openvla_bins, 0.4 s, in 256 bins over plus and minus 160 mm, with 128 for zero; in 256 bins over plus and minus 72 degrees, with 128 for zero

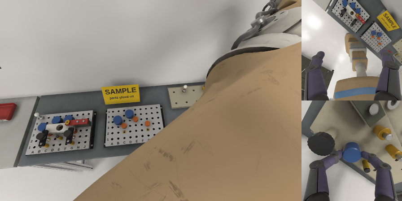R 377 -83 828, -12 40 91, -63 68 -38, 39, tips 0 -28 146, 0 28 146. L -346 -16 231, 0 50 87, 66 -65 37, 126, tips 0 75 146, 0 -74 147. Base. Head -49 60. Camera 720, 0 -50 -87

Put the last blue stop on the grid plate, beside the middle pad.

122 115 100 128 126 126 48 128 129 128 128 128 128 128 128 128 128 128 128 255 128 128 128 128 128 128 128 128 128 128 128
